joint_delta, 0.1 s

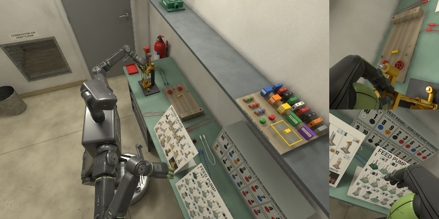R joints 30 94 15 137 -81 93 -132, 303 -314 1206, 0 0 -100, 100 1 0, 96, tips 15 -12 123, 21 106 124, 4 106 125, -13 107 122, -28 104 102. L joints 117 108 -96 80 110 -78 -60, 315 636 1090, 15 9 -98, -86 49 -9, 2, tips 14 -38 124, 24 -52 125, 7 -58 125, -10 -43 56, -22 -42 51. Torso joints 471. Base. Camera 240 -582 2114, 14 59 -80, 98 -19 4

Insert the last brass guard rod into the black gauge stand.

R499502500500500498500500t500500500 L499500492500503509497498t500484494i500502499m498514493r500500500l500500500 B500500500
